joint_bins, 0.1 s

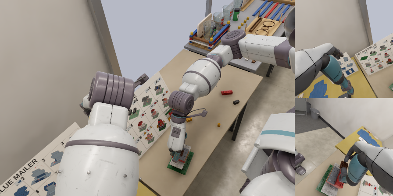R joints 79 29 -91 120 75 -55 -16, 393 129 137, -1 -3 -100, -25 97 -2, 14, tips 24 34 134, 26 80 135, 9 56 79. L joints 105 80 -66 134 78 -85 53, 520 328 506, 0 0 -100, -100 0 0, 119, tips 22 14 152, 30 -130 154, 6 -130 154. Torso joints 534. Base. Camera 110 517 1052, 50 -46 -74, -76 -64 -12

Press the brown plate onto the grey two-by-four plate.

126 130 125 128 122 132 133 0 128 128 128 128 128 128 128 128 128 128 128 128 128 128 128 128 255 128 128 128 128 128 128 128 128 128 128 128 128 128
